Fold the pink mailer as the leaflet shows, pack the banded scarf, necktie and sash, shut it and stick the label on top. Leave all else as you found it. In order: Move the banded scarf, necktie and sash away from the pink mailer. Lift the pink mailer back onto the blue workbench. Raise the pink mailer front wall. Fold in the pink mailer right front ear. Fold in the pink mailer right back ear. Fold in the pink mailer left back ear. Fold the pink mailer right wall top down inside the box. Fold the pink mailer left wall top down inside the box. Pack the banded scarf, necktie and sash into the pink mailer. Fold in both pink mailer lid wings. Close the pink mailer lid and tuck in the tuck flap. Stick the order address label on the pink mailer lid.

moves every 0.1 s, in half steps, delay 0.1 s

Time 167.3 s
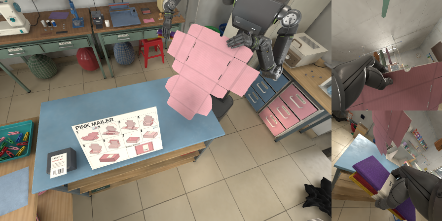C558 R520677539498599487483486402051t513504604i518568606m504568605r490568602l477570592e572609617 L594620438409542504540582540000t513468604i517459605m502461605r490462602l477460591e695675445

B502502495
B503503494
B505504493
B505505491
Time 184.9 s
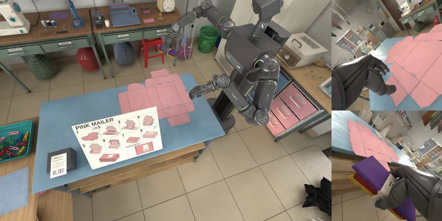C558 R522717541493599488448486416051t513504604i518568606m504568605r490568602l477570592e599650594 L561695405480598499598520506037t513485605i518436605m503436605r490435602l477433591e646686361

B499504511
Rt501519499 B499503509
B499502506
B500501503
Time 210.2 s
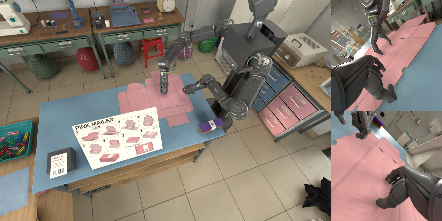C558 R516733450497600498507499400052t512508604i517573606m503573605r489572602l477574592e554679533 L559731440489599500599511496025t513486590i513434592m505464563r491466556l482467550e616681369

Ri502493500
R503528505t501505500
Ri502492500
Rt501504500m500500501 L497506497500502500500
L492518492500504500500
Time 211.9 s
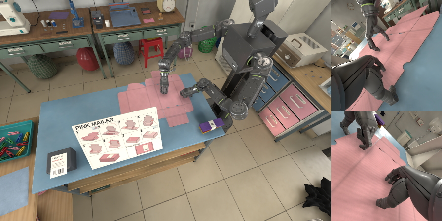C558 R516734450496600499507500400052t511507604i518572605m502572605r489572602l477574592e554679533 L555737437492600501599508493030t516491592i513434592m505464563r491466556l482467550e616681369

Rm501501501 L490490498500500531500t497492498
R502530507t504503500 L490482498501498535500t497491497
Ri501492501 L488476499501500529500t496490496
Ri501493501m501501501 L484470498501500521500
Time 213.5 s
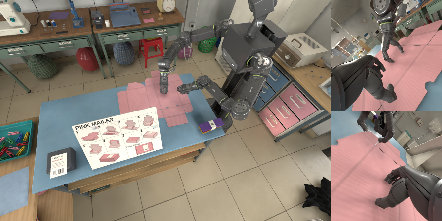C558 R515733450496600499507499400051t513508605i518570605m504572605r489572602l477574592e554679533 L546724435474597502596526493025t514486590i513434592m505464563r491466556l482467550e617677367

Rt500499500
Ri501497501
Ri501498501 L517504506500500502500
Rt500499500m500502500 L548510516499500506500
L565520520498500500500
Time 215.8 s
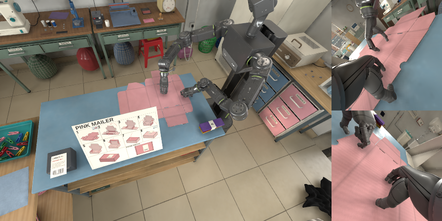C558 R515734450497600499507500400051t513507604i518571605m504572605r489572602l477574592e554679533 L556737438491600500599509491025t514486590i513435592m505464563r491466556l482467550e616682369

Ri503503501 L483502496
L483502496t499499500
L486502497500500502500t498498500
L490498498500500515500t497496499
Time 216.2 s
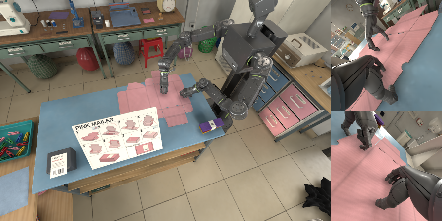C558 R516734450496600499507499400053t512506604i517572605m503572605r489572602l477574592e554679533 L554737437492600500599508491028t515490591i513434592m505464563r491466556l482467550e616681369

R503530503m501500500 L492494498501500527500
L492484498504500534500t497494498
L491478496504500534500t497493498
Rt500497501 L488472497502500525500t496492497e516500492
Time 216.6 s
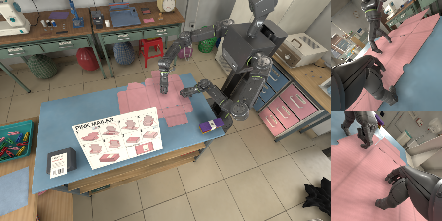C558 R515734450496600499507499400053t512506604i517572605m504572605r489572602l477574592e554679533 L554736437481598501598519492030t516491592i513434592m505464563r491466556l482467550e619683368

L484472496500500516500t496491496
L480470497t496490496
L478472497t496490495
Rt500498500 L482474498t500499500
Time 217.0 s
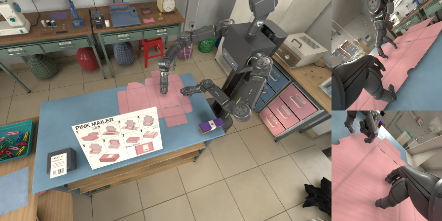C558 R515733450496600499507500400053t512506605i517571605m504572605r489572602l477574592e554678533 L552731437469595502595531492023t513485590i513434592m505464563r491466556l482467550e621683367

R507530506i503504501 L484474496t501504502
R507528506t499498499 L481474495500500498500
L479478495500500494500t501503501
Rt500498499 L477480494500500492500
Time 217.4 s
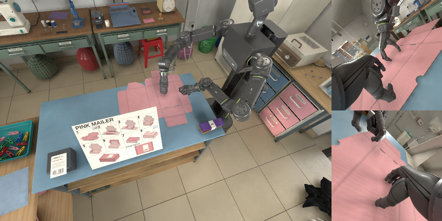C558 R515733450497600499507499400054t513506605i518572606m504572605r489572602l477574592e554678533 L548726436470595502595530492024t513486590i513434592m505464563r491466556l482467550e619680367

L477482494500500492500
Rt500500499 L483488496500500494500
Ri503502500 L491494496
hold
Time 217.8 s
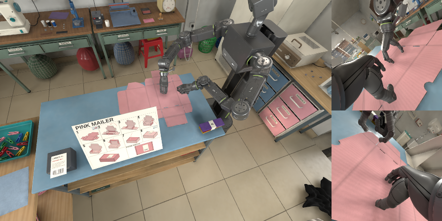C558 R515734451497600498507498400055t512505604i518573606m504572605r489572602l477574592e554679534 L545723436474597502596526492025t513487590i513434592m505464563r491466556l482467550e616677367

Rt500501501
Ri503501500
Rt500502501 L500500500
hold
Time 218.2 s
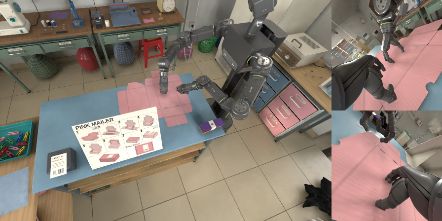C558 R515734451497600499507499400055t512505604i518573605m504572605r489572602l477574592e554679534 L545723435474597502596526492025t513487590i513434592m505464563r491466556l482467550e617677367

L517504504500500502500
Rt500503501i503501501 L549512512501500504500e520512493
Rt501503500m499500501 L564522516500500500500e522516493
L558532515501500488500e511512499
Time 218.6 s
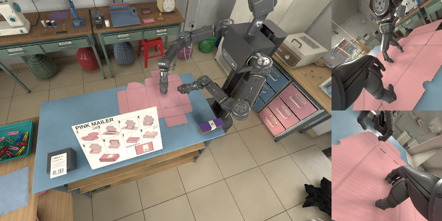C558 R515734451496600499507500400055t512505605i518573605m504572605r489572602l477574592e554678533 L550724436473596502596527492025t513487590i513434592m505464563r491466556l482467550e619679366

Rt501504500i503500501 L536536511498500477500
L521538507498500468500
L509530504497500470500
hold
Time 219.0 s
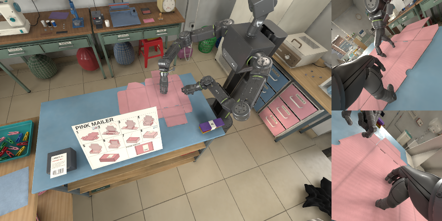C558 R515734451496600499507499400055t512505604i517573605m503572605r489572602l477574592e554679534 L556729438483599501598517492025t513487590i513434592m505464563r491466556l482467550e618680367

Rt501505500
Rm500499500
Ri504499501
hold
Rt501506500
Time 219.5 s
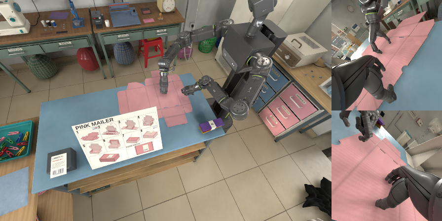C558 R515734451496600499507499400054t513506604i518573605m503572605r489572602l477574592e554679534 L557731438491600500599509491025t513487590i513434592m505464563r491466556l482467550e616679368

L500500498
L501502496
hold
Rt501506500i503498500
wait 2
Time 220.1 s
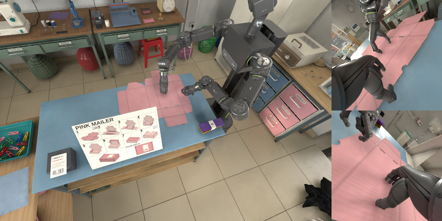C558 R515734451496600499507499400054t513506604i518573605m503572605r489572602l477574592e554679534 L557732438491600500599509491025t513487590i513434592m505464563r491466556l482467550e617679368

hold
Ri503497501m499500501 L496510499502502499500
L493520496
Rt501507500 L491530496
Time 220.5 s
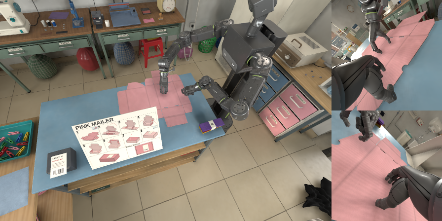C558 R515734451496600499507500400054t513506604i518573605m503572605r489572602l477574592e554678533 L557732438491600500599509491025t513487590i513434592m505464563r491466556l482467550e617679368

L493534496500502500500
Rm500501501 L490526498
L488514497
L484502496
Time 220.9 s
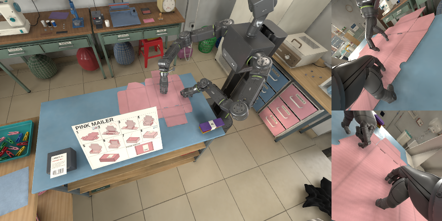C558 R515734451496600499507499400053t513506604i518573605m503571605r489572602l477574592e554679534 L556737437492600501599508490025t513487590i513434592m505464563r491466556l482467550e617681368

Ri502497501 L485500494
Rm500502501 L483500494
Ri503496501 L481502495
Ri503496501 Lt498497499
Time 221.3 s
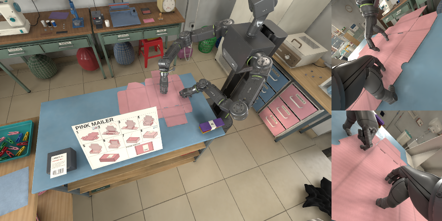C558 R515734451496600499507499400051t513508604i517573605m503571605r489572602l477574592e554679533 L554737437492600501599508490028t515489591i513434592m505464563r491466556l482467550e617681369

L486502497501500504500t497495499
Rt501503501 L488500497500500515500t496493498e509504496
R506530501t501502501 L491494496501500527500t497492498e520510493
L491486496502500533500t496490497
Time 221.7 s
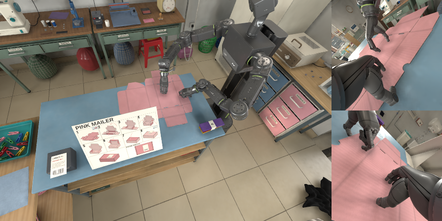C558 R515733451496600499506499400050t513509604i517572606m503571606r489572602l477574592e554679533 L553737437490599501599510490031t516492592i513434592m505464563r491466556l482467550e617681369

Rt501501500 L491480496504500534500t495489496
L486474497504500526500t495488495
Rt501500500 L484472496
Rt502500500i504497500m501502500 L480472497t496490495
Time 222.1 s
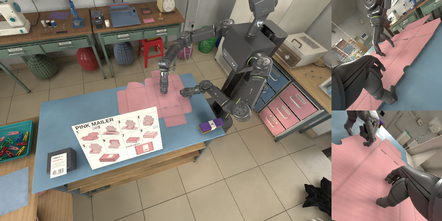C558 R515733450496600499506499400050t512509605i517572606m503572606r489572602l477574592e554679533 L553734437473596503596528490028t515490592i513434592m505464563r491466556l482467550e621683367

Rt502499500 L476472496t496490494
Ri504497500 L478478499t499498498
Rt502499500 L484474496t502505502
Rt501498500 L484476496t503506503
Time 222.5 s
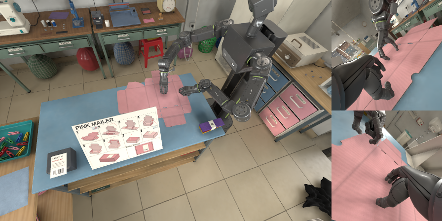C558 R515734450496600499507500400051t513509605i518572605m504572605r489572602l477574592e554678533 L549729436470595504595530490019t511480587i513434592m505464563r491466556l482467550e621681366

R507528506 L483478496499500496500
Rt501498500 L477480494498500493500t501502501
L477482494498500491500t499501501
Rt501497500m499502500 L482488498
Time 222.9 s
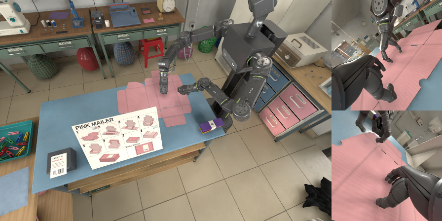C558 R515734450496600499507500400051t513508604i518572605m504572605r489572602l477574592e554678533 L546725435472596503595528490024t514486590i513434592m505464563r491466556l482467550e619679366

Ri502497501 L492494500501500496500
Rm499503500
Rt501496500
Ri502498501
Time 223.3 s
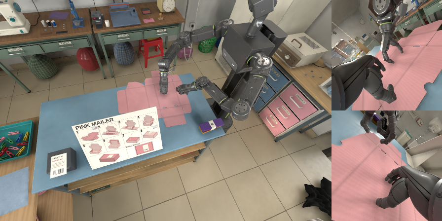C558 R515734450496600499507499400052t513508604i518571605m503574605r489572602l477574592e554678533 L544724435475597503596526490025t513487591i513434592m505464563r491466556l482467550e617677367

Rm500499500 L506502501
Rm500498500 L533506508499500504500e512504495
R507526506t501496500 L560512515
R507528506t502495500 L565522518499500496500
L552532513499500481500
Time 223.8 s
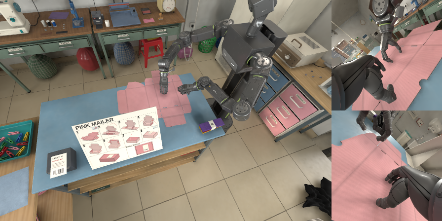C558 R515734450497600499507499400052t512508604i518571605m503573605r489572602l477574592e554679533 L549724436473596503596527490025t513487591i513434592m505464563r491466556l482467550e619678366

Ri503499501 L531536510497500470500
L515534506498500467500
L505522503498500477500
L501510502499500487500
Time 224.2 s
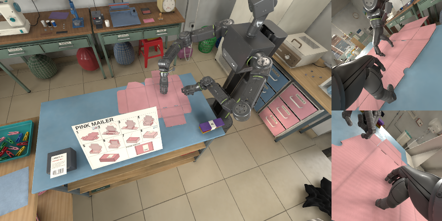C558 R515734450496600499507499400053t513506604i517571605m503573605r489572602l477574592e554679533 L556730438486599502598514490025t513487591i513434592m505464563r491466556l482467550e618679367

Rt501497501
hold
hold
L494512492500490500500
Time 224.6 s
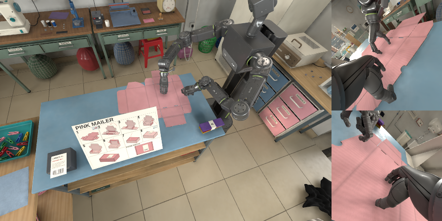C558 R515733450496600499507499400053t513506605i517571605m503573605r489572602l477574592e554679533 L557731438491600501599509490025t513487591i513434592m505464563r491466556l482467550e617679367

Ri503500500 L489522487500480500500
Rt500498499 L485532484500476500500
L486532488500482500500
L491524494500488500500
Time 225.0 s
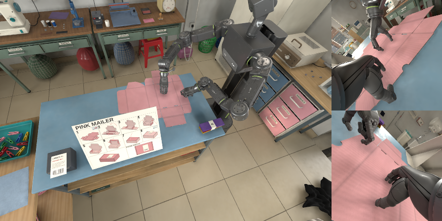C558 R515734450496600500507500400053t513506605i517571605m503573605r489572602l477574592e554678533 L555734436491600501600509498025t513487591i513434592m505464563r491466556l482467550e617681368

Le495500503
Ri503500501
hold
Rm501499501
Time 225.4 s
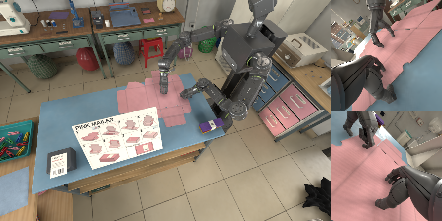C558 R515734450496600499507499400054t513506604i517572605m503573605r489572602l477574592e554679533 L554737435491600500600509504025t513487591i513434592m505464563r491466556l482467550e616682369

hold
Rt500499501i504500502m501498501
hold
Rt499499500i503501501 L498502500
hold
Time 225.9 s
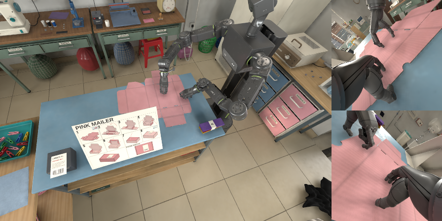C558 R515733450496600499507499400052t513507605i518572606m504572606r489572602l477574592e554679533 L554737435491600500600509504025t513487591i513434592m505464563r491466556l482467550e616682369

L498504500
Rm500499500 L500504500
Rt499499500
hold
Rm499499500
hold
Ri503501500 Lt501501500
Rt499499500
Li500501499
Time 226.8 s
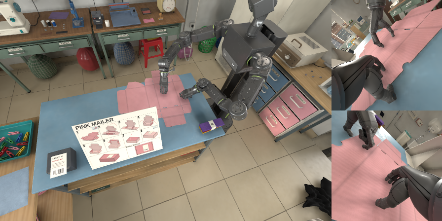C558 R515734450496600499507499400053t513507604i517572605m503572605r489572602l477574592e554679533 L554737435491600500600509504025t513487590i513434592m505464563r491466556l482467550e616682369

L498504500
L496502499500500502500
L494502499499500504500
L492502498499500506500
Rt498499500 L490502498499500506500
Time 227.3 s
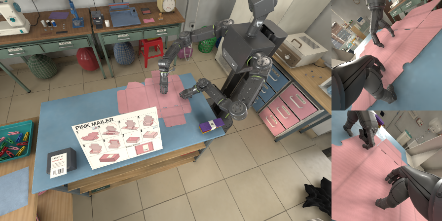C558 R515734450496600499507499400053t513506604i517572605m503572605r489572602l477574592e554679533 L554737435491600500599509503025t514487590i513435591m505464563r491466556l482467550e616682369

L490502500499500506500i500499501
Ri504501501m501500500 L490504500
Lt500498500
Rt499499500 Lt499497500
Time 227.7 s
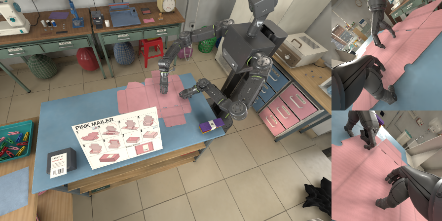C558 R515734450496600499506499400053t512507604i517572605m503572605r489572602l477574592e554679533 L553737435488599499599512503028t514489591i513434591m505464563r491466556l482467550e616683370

hold
Lt500496499
Rm499500500 Lt500495499
hold
Lt500494499
Ri505500500 L492504498501500504500
L488502497500500510500t501494499
L486498497500500516500
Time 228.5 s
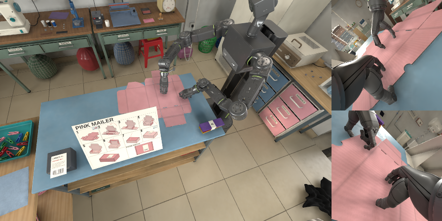C558 R515734450496600499506499400052t512507604i517572605m503572605r489572602l477574592e554679533 L553737435487599499599513503027t513489591i513434592m505464563r491466556l482467550e616683370

Rm501501500 L486494497499500520500t501493498
L488494499500500518500t500492498
L488496499t500491497
R505530503t501499500i503500501 Lt500490496
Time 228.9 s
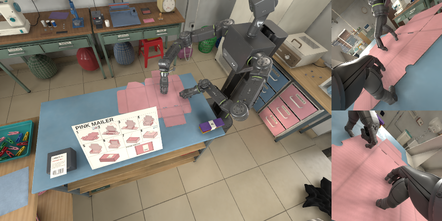C558 R515734450496600499506500400053t512506604i518572605m503572605r489572602l477574592e554679533 L552736435478598499598522503029t515490592i513434592m505464563r491466556l482467550e619684369

Rm500501501 L488500499501500504500
Lt500490495
Lt500490495
Rt502500501
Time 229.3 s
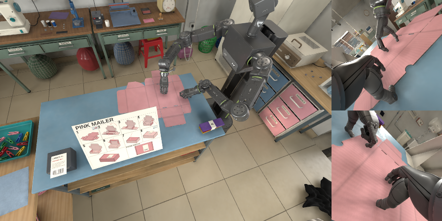C558 R515734450496600499506499400053t511506604i518572605m503571605r489572602l477574592e554679533 L553736434476597500597524503027t515489592i513434592m505464563r491466556l482467550e620685369

R505530505 Lt501491495
Rm501502501 Lt501491494
Rt503500501
Rt504500500i503500501 L487498501
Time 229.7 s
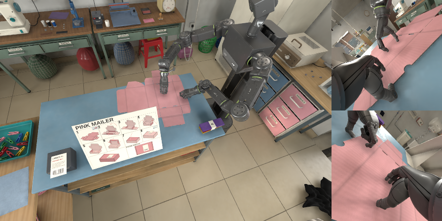C558 R515734450496600499506500400053t511506605i518572605m503572605r489572602l477574592e554679533 L552736434475597500597525503024t516486590i513434592m505464563r491466556l482467550e620685369

Lt499495496
Rt505500500
Ri503499501
Rt505500500 L487496501t499496497
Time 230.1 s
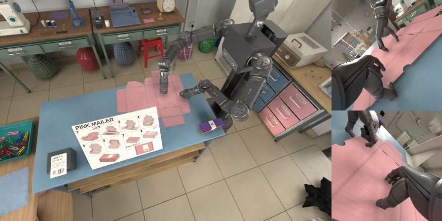C558 R515733450496600499507499400053t511506605i518573605m503572605r489572602l477574592e554679533 L552736435475597500597525503023t517484589i513434592m505464563r491466556l482467550e620685369

L487490501t499497497
Rt505500500 L487484501
Ri502498501 L488480499t499498498
L486478499
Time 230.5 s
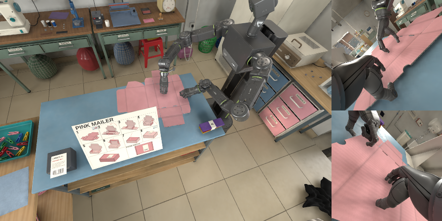C558 R515733450496600499507499400054t512506604i518573606m503572605r489572602l477574592e554679533 L552734435475597500597525503023t516485589i513434592m505464563r491466556l482467550e620684369

L484476498
L484474498t500498498
L484476498t500498498
Rt504501500i502498500m500501500 L492486500t499503501
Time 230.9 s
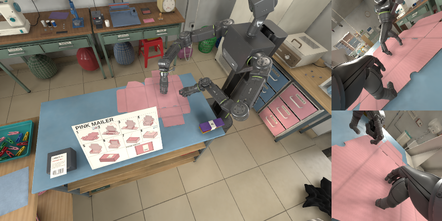C558 R515733450496600498507499400054t513506604i518573606m504572606r489572602l477574592e554679533 L550730434475597500597525503021t516483588i513434592m505464563r491466556l482467550e619683368

R507530504 Lt498504502
R507528504i502497500
Rt503501500m500501500
Lt499501501
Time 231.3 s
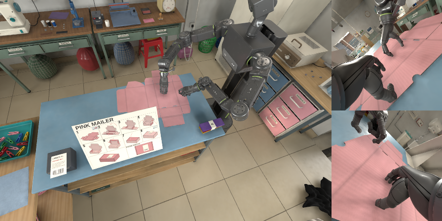C558 R515734450496600499507499400054t513506604i518573605m504572605r489572602l477574592e554679533 L550729434475597500597525503025t514486590i513434592m505464563r491466556l482467550e618682368

hold
Ri501497501
Rt503502501 Li505507504
Ri501496501
Li504509501
R505528503t503502500m499500500 Li502511497
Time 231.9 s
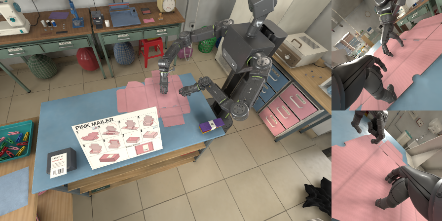C558 R515734450496600499507499400054t513506605i517573605m504573605r489572602l477574592e554679533 L550729434475597500597525503023t513487591i517439595m505464563r491466556l482467550e618682368

Li501511497
Li500510497
Li499510497
Rt502503500 Li499509496
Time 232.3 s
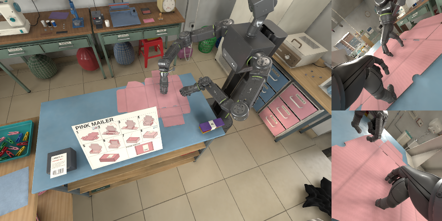C558 R515734450497600499507499400054t513506604i517572605m503573605r489572602l477574592e554679533 L550729434475597500597525503016t513487591i519453592m505464563r491466556l482467550e618682368

Rm500500501 Li499509496
Li499509495
Li499509495
Ri502496500m501500500 Li499508495
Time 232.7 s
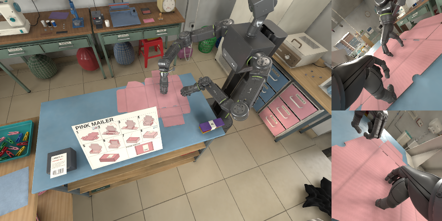C558 R515734450497600499507499400054t513506604i517572605m503573605r489572602l477574592e554679533 L550729434475597500597525503011t513487591i517463587m505464563r491466556l482467550e618682368

Li499508495
Rt502504501 Li499505496
L502504500499500496500
Rm501500501 L508512502500496485500
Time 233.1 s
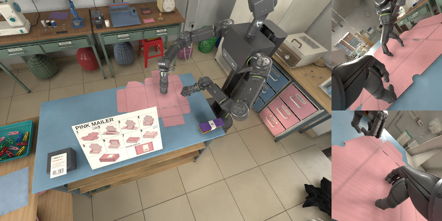C558 R515734450496600499507499400054t513505604i518572605m503572605r489572602l477574592e554679533 L550729434475597500597525503006t513487591i516473581m505464563r491466556l482467550e618682368

Rt502505500i502495501 L514520501500494475500e482490508
L518526502501492469500
L516530502501494469500
Rt501505500m500499501 L508536502501496471500
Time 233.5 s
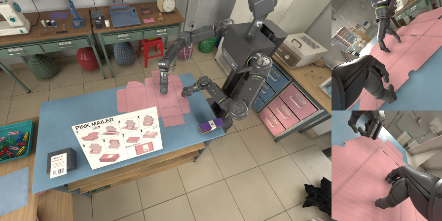C558 R515734450496600499507500400054t513506605i518572605m504572605r489572602l477574592e554678533 L552732435486599499599514506006t513487591i516474580m505464563r491466556l482467550e616681369

L502534500501498478500
L498524500
Rt501506500i501495501
hold
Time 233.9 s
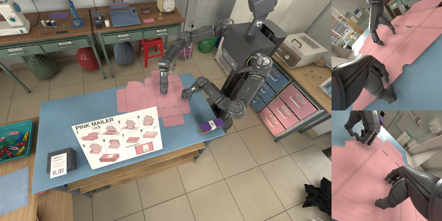C558 R515734450496600499507499400054t513506605i518572605m503572605r489572602l477574592e554678533 L554737435500600500600500508006t513487591i516474580m505464563r491466556l482467550e614681371

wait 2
L500502500
Rt500505500
L500504500
L500504500
